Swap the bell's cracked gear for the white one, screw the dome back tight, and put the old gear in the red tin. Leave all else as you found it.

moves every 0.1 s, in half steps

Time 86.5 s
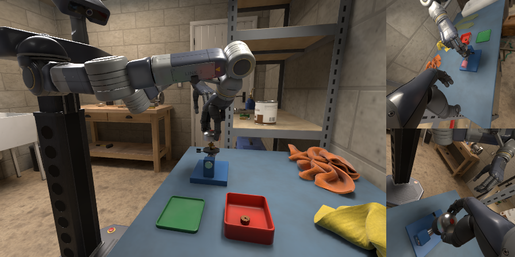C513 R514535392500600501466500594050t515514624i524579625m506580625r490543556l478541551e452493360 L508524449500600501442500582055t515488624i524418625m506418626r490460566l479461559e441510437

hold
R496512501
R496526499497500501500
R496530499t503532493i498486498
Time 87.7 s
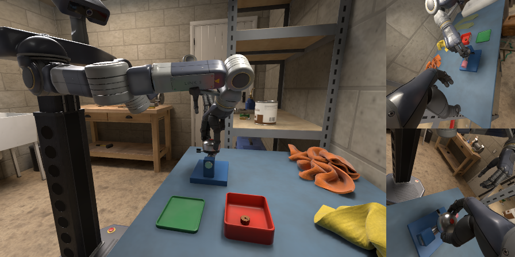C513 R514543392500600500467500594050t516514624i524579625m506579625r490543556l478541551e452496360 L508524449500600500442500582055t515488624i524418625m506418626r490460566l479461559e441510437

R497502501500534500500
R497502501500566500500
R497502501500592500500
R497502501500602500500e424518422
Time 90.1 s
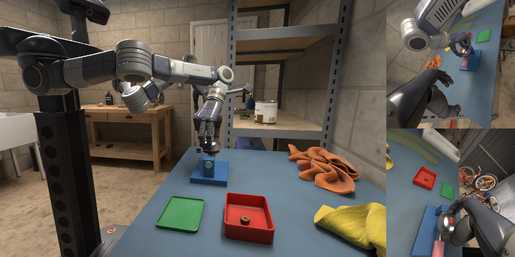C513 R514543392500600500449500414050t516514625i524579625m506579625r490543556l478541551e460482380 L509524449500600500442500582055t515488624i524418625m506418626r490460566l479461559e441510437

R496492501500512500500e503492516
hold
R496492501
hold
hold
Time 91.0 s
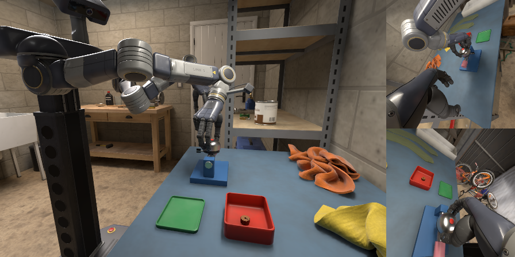C513 R514543392500600500446500416053t516512625i524580626m506581626r490543556l478541551e460481382 L508524449500600500442500582055t515488624i524418625m506418626r490460566l479461559e441510437

R496502501500484500500t500498500i500503500m500503500
R497500501500462500500t500497500i500504500m500504500
R498498499500432500500t499494500i500505500m500505500r500500503l500499501e484472456
R498498499500406500500t499496500i500503500m500503500r500497506l501498505
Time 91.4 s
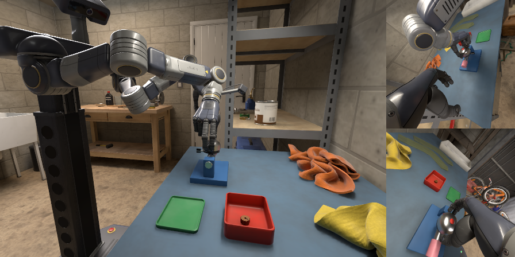C513 R514543392500600500482499402063t516507625i524585626m506585626r490543557l478541551e458478376 L509524449500600500442500582055t515488624i524418625m506418626r490460566l479461559e441510437

R496498501500396500500t499499500m500501500r500499504l500499504e466460430
R497498501500394500500r500498506l500499503
R497500501500394500500r500499505l500500502e451468425
R497500503502394501500t500501500r500498503
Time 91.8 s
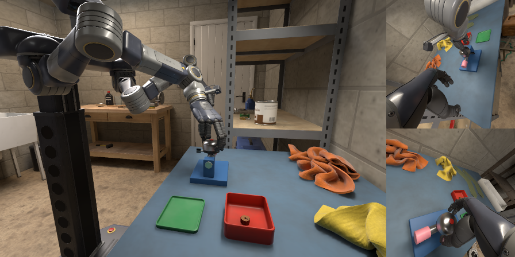C513 R514543391500600499559500419063t515507625i524586626m506586626r490540565l478540556e449470360 L508524449500600500442500582055t515488624i524418625m506418626r490460566l479461559e441510437

R497498503502394501500r500500502l501500502e439486423
R497498501500394500500
R497498501500400500500l500500502
R499498504502408501500l500500502e448546437
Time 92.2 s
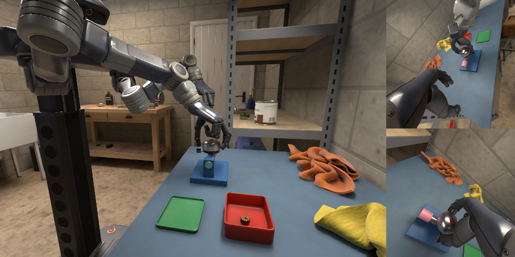C513 R514543392499600499599501484063t515508625i524586626m506586626r490540566l478539558e435469344 L508524449500600500442500582055t515488624i524418625m506418626r490460566l479461559e441510437

R499498502502416501500
R500498500501424498500
R499498502501428498500
R499500502500428500500
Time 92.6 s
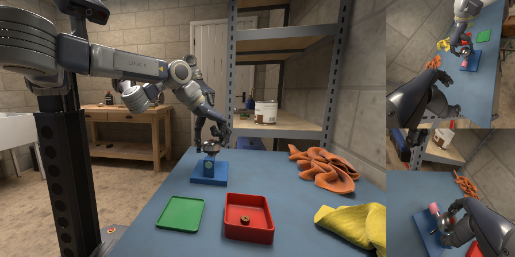C513 R514543392500600500591500540063t515508625i524586626m506586626r490540566l478539559e428481335 L508524449500600500442500582055t515488624i524418625m506418626r490460566l479461559e441510437

R499498502500428500500e506580496
R499498502500426500500e516594510
R497500501500416500500e535598532
R497502501498404499500
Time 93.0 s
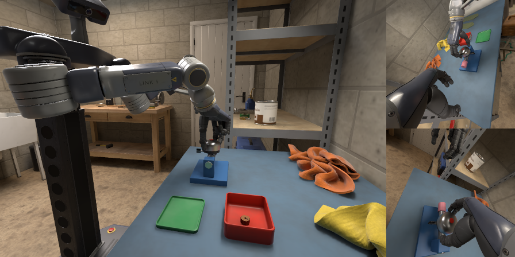C513 R514543391499600500552500585063t515508625i524586626m506586626r490540566l478539559e431500337 L508524449500600501442500582055t515488624i524418625m506418626r490460566l479461559e441510437

R497502501498398499500
R499500504498394499500m500499500
R499498504500406500500t500508500i499492500m500491500
R497496503500426500500t500511500i499489500m500488500
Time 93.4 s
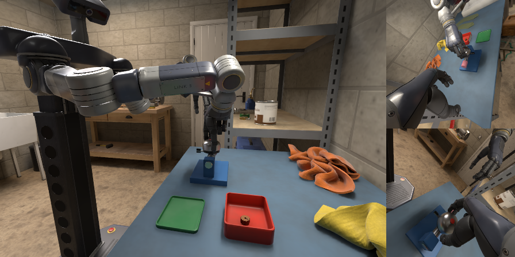C513 R514543392500600501483499598055t515511625i524582626m506581626r490540566l478539559e447500352 L509524449500600500442500582055t515488624i524418625m506418626r490460566l479461559e441510437

R496496501498450499500t500511500i500489500m500493500
R496498499498474499500t500504500i500498500m500497499
R496498499498500499500t501517497i499494498m500492497r500500498l501500498
R496500499498524499500t502528494i498488498m500486496r500500497e486498474
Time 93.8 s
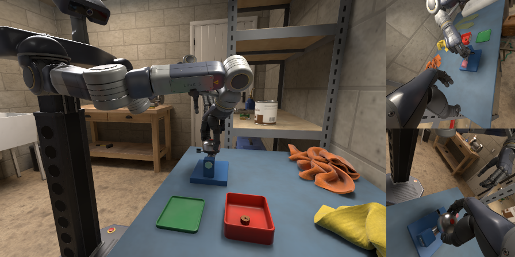C513 R514543392500600500470500595051t515513625i524579625m506579625r490540565l479539558e451498359 L508524449500600500442500582055t515488624i524418625m506418626r490460566l479461559e441510437

R498498499498552499500t502530493i498486497m500485495l501500497
R498498499498582499500t503531493i498484498m500482496r500500497
R498498499500600500500m500482495r500500497l500500498
R498498499500606500500l500500498e427516431
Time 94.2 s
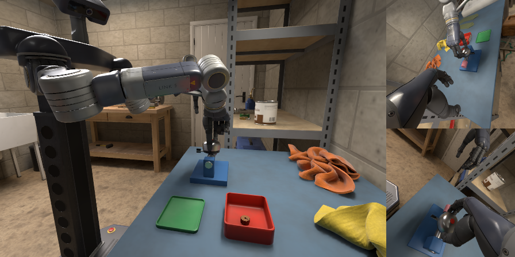C513 R514543392499600499531501595050t515515624i524579625m506580625r490540561l479540555e439502345 L508524449500600500442500582055t515488624i524418625m506418626r490460566l479461559e441510437

R498498499501602498500i498483497r500500497l500501498
R498496499499594497500e453480460
R498498499500588500500r500501497l500501498
R496498499501584498500
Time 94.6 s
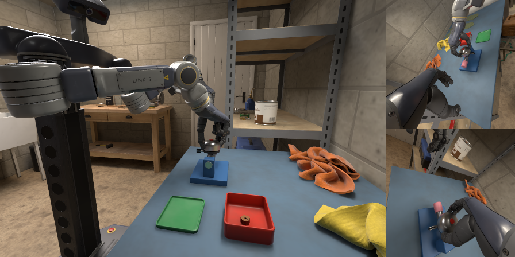C513 R514543392499600500585501553050t515515625i524579625m506580625r490541558l479541553e428499335 L508524449500600500442500582055t515488624i524418625m506418626r490460566l479461559e441510437

R496496499499582497500
R497498501498582499500r500501498l500501498
R497498501500586500500
R496496501500590500500
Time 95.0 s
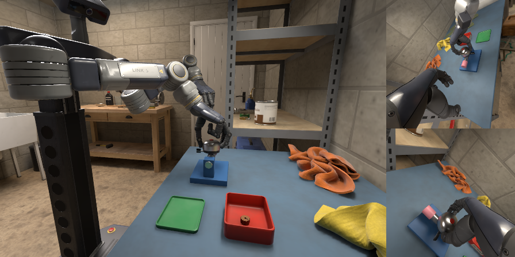C513 R514543392500600501600500493050t516515625i524579625m506580625r490542556l478542551e431493336 L508524449500600501442500582055t515488624i524418625m506418626r490460566l479461559e441510437

R496498501498598499500r499502499e561480550
R498498499497606501500
R498496499498610499500e575492580
R497498501498608499500
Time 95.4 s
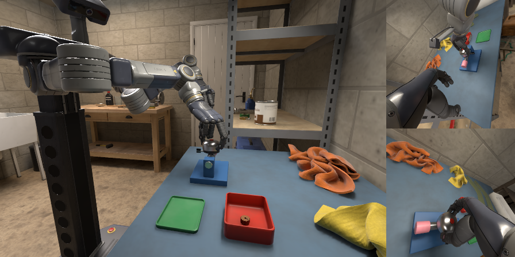C513 R514543392500600500565500424050t516514625i524579625m506579625r490543556l478542551e445490349 L508524449500600500442500582055t515488624i524418625m506418626r490460566l479461559e441510437

R497498501500608500500e562506588
R496498501499610502500e552486591 Le502498501
R496498501497608501500e544460595
R496498501497608501500e532458593
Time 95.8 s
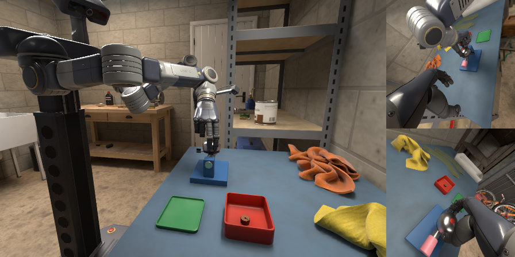C513 R514543392499600500489500401050t517514625i524579625m506579625r490543556l478542551e456486368 L509525449500600500442500582055t515488624i524418625m506418626r490460566l479461559e441510437

R496496499500592500500e525478579
R496496499501568498500t500528494i498486498m500485497e517488559
R496496499499540497500t500513499i499494500m500493499e509490539
R496496501498518499500t501500500i500501500m500501500
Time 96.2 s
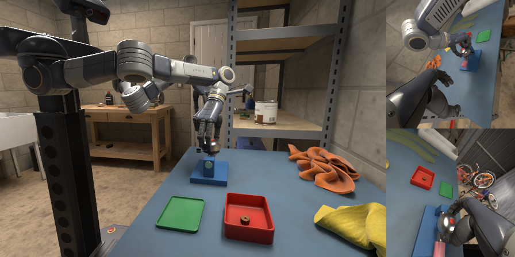C513 R514543392500600499447500415051t516513625i524579626m506579626r490543556l478542551e460482381 L509524449500600500442500582055t515488624i524418625m506418626r490460566l479461559e441510437

R496496501500506500500t501499500i500502500m500502500
R497498501t501498500i500503500m500503500
Rt500497500i500504500m500504500
Rt499495500i500506500m500505500r500499502l500499501
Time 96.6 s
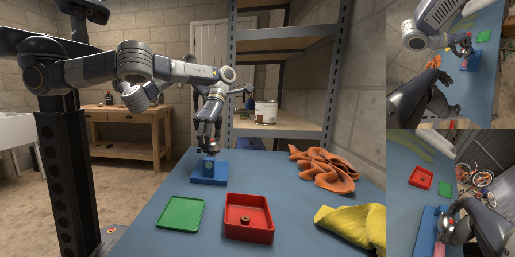C513 R514543392500600500446500416059t517509625i524583626m507583626r490543556l478542551e460482382 L508524449500600500442500582055t515488624i524418625m506418626r490460566l479461559e441510437

Rt499497500i500503500r500498506l501498505
Rr500499504l500499504
Rt499501500r500497504l501498504
R496502499i499500500r500498504l501499504
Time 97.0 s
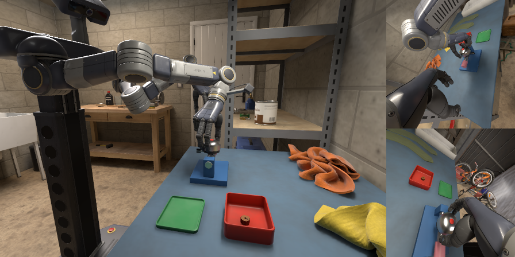C513 R514543392500600500446500416063t516507625i524586626m507586626r490540561l478539556e460482382 L508524449500600500442500582055t515488624i524418625m506418626r490460566l479461559e441510437

Rl501499504
hold
R497498501r500500502
Rl500500501
R497498501500496500500r500501501
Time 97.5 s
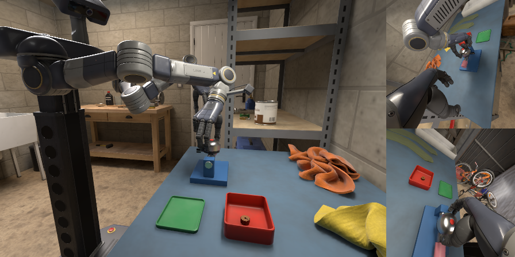C513 R514543391500600500446500416063t515508625i523586626m507586626r490539565l479539559e460482381 L508524449500600500442500582055t515488624i524418625m506418626r490460566l479461559e441510437

R497498501500480500500r500501501
R497498501500456500500e492478476
R498498499500426500500
R498498499500404500500e472460437
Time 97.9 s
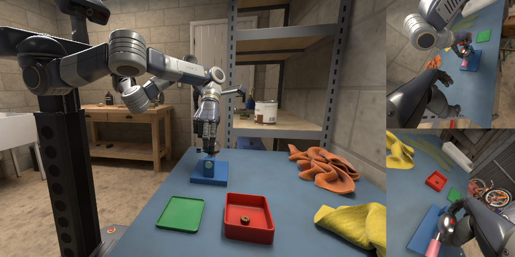C513 R514543391500600500486500401063t515508625i523586626m507586626r490540566l479539560e458478375 L509524449500600500442500582055t515488624i524418625m506418626r490460566l479461559e441510437

R496498501500394500500
R496498501500394500500e456462427
R497498503500394500500
R497498503500394500500e443480422
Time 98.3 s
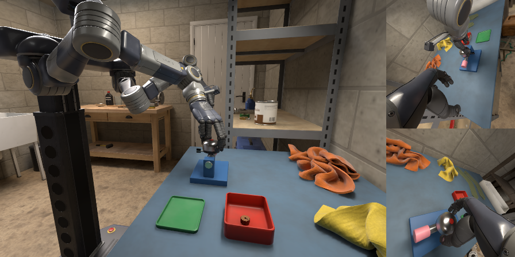C513 R514543391499600499562500422063t515508625i523586626m507586626r490540566l479539560e448470359 L508524449500600500442500582055t515488624i524418625m506418626r490460566l479461559e441510437

R497500503502394501500e439488423
R497498501502396501500
R499498502501406498500e442512437
R499500502501414498500
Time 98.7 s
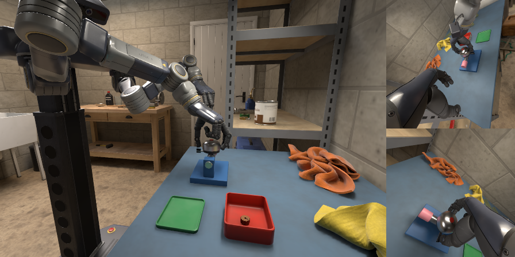C513 R514544391500600499599500485063t515508625i523586626m507586626r490540566l479539560e435469343 L508524449500600501442500582055t515488624i524418625m506418626r490460566l479461559e441510437

R499498502502422501500
R499496502502428501500e472538466
R499498502500430500500
R500500500501430498500
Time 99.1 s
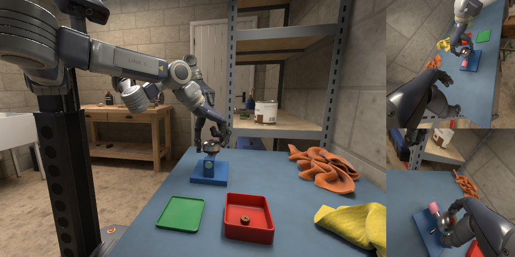C513 R514543391499600500592501539063t515508625i523586626m507586626r490540566l479539560e428477336 L508524449500600500442500582055t515488624i524418625m506418626r490460566l479461559e441510437

R499500502500430500500e503594491
R499498502498428499500e513612505
R499498502498420499500e529606525
R497502501500408500500
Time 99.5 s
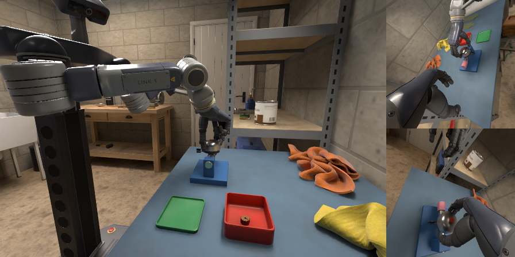C513 R514543391500600500555500583063t515508625i523586626m507586626r490540566l479539560e430498337 L508524449500600501442500582055t515488624i524418625m506418626r490460566l479461559e441510437

R497502503499400502500
R499500504498394499500
R499498504499402497500t500506500i500493500m500492500
R497498503500422500500t500510500i500489500m500488500
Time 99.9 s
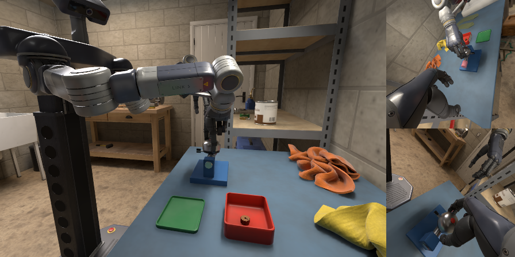C513 R514544392500600501485499599056t515511625i523582626m506582626r490540566l479539560e446500351 L509524449500600501442500582055t515488624i524418625m506418626r490460566l479461559e441510437

R496496501498446499500t500510500i500489500
R496498499498470499500t500502500i500499500m500498499
R497498497498494499500t501514498i499495499m500494497r500500498l500501498
R497498497497518501500t501526495i499490498m500489496r500500497l501500497
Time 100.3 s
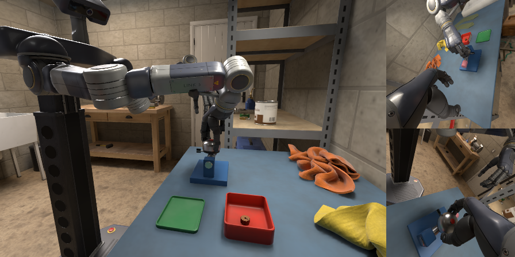C513 R514544392500600500469500595052t515514625i523580626m506580625r490540565l478539559e451498359 L508524449500600500442500582055t515488624i524418625m506418626r490460566l479461559e441510437

R496498499498546499500t502529494i499486498m500485496l501501497e467508450
R496498499498580499500t503530493i499482497m499482495r500500497l501501497
R496498499500602500500m499481495r500500497
R496498499501608498500t504529493l500500498e423514425
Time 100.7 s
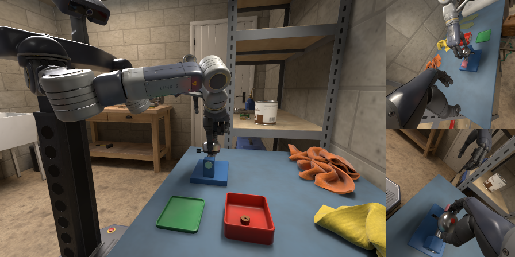C513 R514544392499600499529501596050t514515624i525580625m506580625r490540561l479540555e440502345 L508524449500600500442500582055t515488624i524418625m506418626r490460566l479461559e441510437

R498496499501604498500r500500497l500500498
R498496499501596498500
R498496499501590498500r500501497l500501498e468464471
R496496499500584500500e483460483
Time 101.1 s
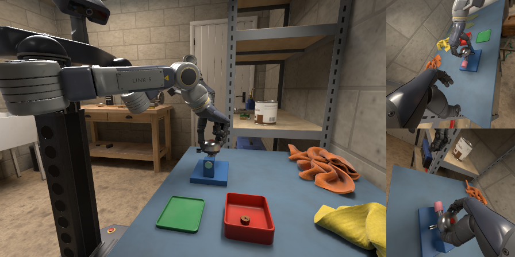C513 R514544392499600499584501555050t517515625i525580625m506580625r490541558l478541553e428498335 L508524449500600500442500582055t515488624i524418625m506418626r490460566l479461559e441510437

R496496499500582500500
R496496499501584498500t501529493i497482497r500501498l500501498
R496496501499588497500
R496498501498590499500
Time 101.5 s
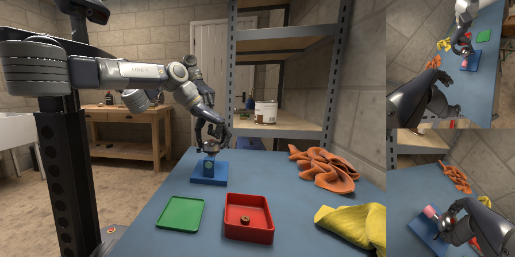C513 R514544392500600500600500495050t517515625i524580625m506579625r490542556l478542551e430491336 L509524449500600500442500582055t515488624i524418625m506418626r490460566l479461559e441510437

R496498499500596500500t500529493r500502499
R496496499500606500500e569486563
R498496499498610499500
R498496499498610499500e572502588
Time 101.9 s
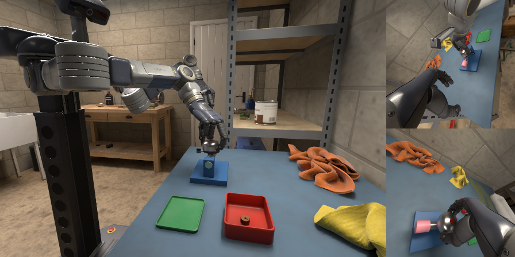C513 R514544392500600500567500426050t517514625i524579625m506578625r490543555l478542551e444489348 L509524449500600500442500582055t515488624i524418625m506418626r490460566l479461559e441510437

R496496499498610499500t499531493m501484496
R494498498498608499500e555490590 Le502500501
R494498500497608501500e546462595
R496498499499608502500e537456596
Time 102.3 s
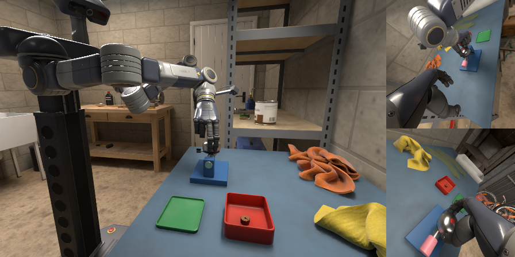C513 R514544392499600500491500400050t516513625i524579625m507578625r490543555l478542551e456486368 L509525449500600500442500582055t515488624i524418625m506418626r490460566l479461559e441510437

R496496499500594500500e526474582
R496496499498572499500t500530493i498485497m499486496e516492563
R496496499498544499500t500515498i499493499m500493498e510496544
R496496499500520500500t501500500i500501500m501500500
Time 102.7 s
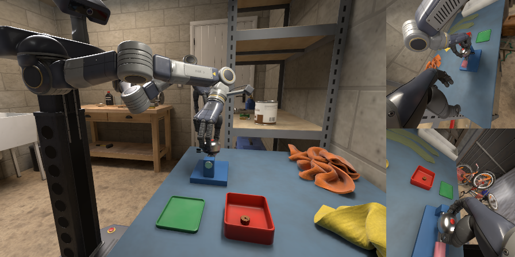C513 R514544392499600500447499415051t515512624i524578625m507578625r490543555l478542551e460483381 L509525449500600500442500582055t515488624i524418625m506418626r490460566l479461559e441510437

R496496501501506498500t501499500i500502500m500502500
Rt501498500i500503500m500503500
R498498499500500500500t501497500i500504500m500504500
Rt500495500i500505500m500505500r500498502l500499502
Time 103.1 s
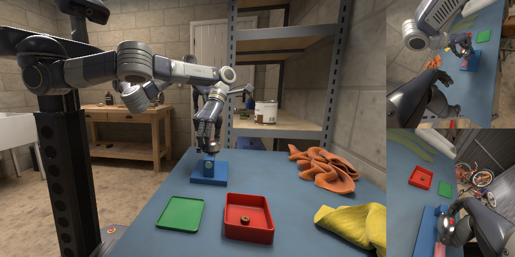C513 R514543391500600500445500416059t516508625i524583625m507582626r490543556l478542551e460483382 L508524449500600500442500582055t515488624i524418625m506418626r490460566l479461559e441510437

Rt500497500r500499504l500499503
Rt500499500r500498507l501498506
R496500501500488500500t500501500l500499503
R496500501500470500500t500502500
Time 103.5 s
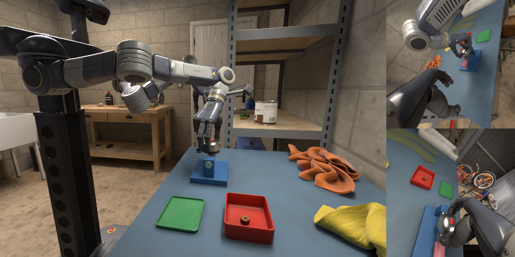C513 R514544391500600500451500413063t515507625i524585625m507585626r490541562l478540556e460482381 L509524449500600500442500582055t515488624i524418625m506418626r490460566l479461559e441510437

R497498501500444500500m499500500r500500502l500500502e487474466
R497498501500416500500r500500502
R497498501500398500500e469458433
R497498501500394500500r500500502l500500502
